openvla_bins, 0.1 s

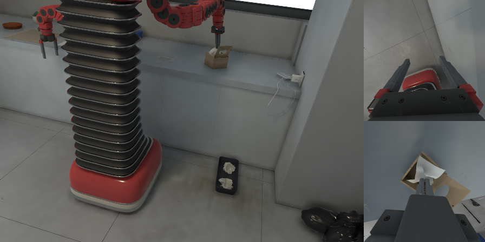R 244 -506 1873, 6 81 59, 86 25 -44, 2. L -868 -437 1818, -9 85 52, 55 -40 74, 80. Camera 1290, 9 -85 -52

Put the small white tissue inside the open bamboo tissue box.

127 136 133 128 128 128 18 128 128 128 128 128 128 255
